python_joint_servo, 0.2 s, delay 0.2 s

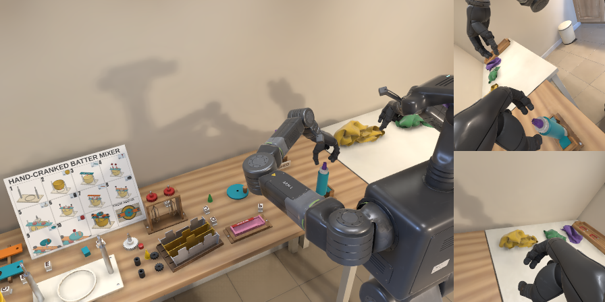R joints 43 57 -21 123 38 -103 82, 470 -354 288, 28 17 -95, 69 -72 7, 30, tips 15 24 124, 23 69 125, 6 69 126, -10 40 66, -21 39 60. L joints 82 9 -80 70 103 -66 -42, 478 -101 203, 0 0 -100, 13 99 0, 45, tips 15 -17 124, 24 -77 125, 6 -77 125, -10 -40 65, -22 -39 59. Torso joints 377. Base. Camera -386 677 1059, 74 -33 -58, -43 -90 -4
right.servo_j([0.745, 0.997, -0.371, 2.140, 0.664, -1.805, 1.427])
right.gripper.move(0.030)
right.move_thumb(0.015, 0.024, 0.124)
right.move_index(0.023, 0.069, 0.125)
right.move_middle(0.006, 0.069, 0.126)
right.move_ring(-0.010, 0.040, 0.066)
right.move_little(-0.021, 0.039, 0.060)
left.servo_j([1.434, 0.154, -1.404, 1.218, 1.803, -1.148, -0.730])
left.gripper.move(0.045)
left.move_thumb(0.015, -0.017, 0.124)
left.move_index(0.024, -0.077, 0.125)
left.move_middle(0.006, -0.077, 0.125)
left.move_ring(-0.010, -0.040, 0.065)
left.move_little(-0.022, -0.039, 0.059)
torso.move(0.377)
base.move(0.000, 0.000, 0.000)

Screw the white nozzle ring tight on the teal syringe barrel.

right.servo_j([0.743, 0.997, -0.371, 2.140, 0.663, -1.803, 1.427])
left.servo_j([1.499, 0.353, -1.372, 1.589, 1.741, -1.046, -0.571])
left.move_middle(0.006, -0.078, 0.125)
left.move_ring(-0.010, -0.040, 0.066)
left.move_little(-0.021, -0.039, 0.060)
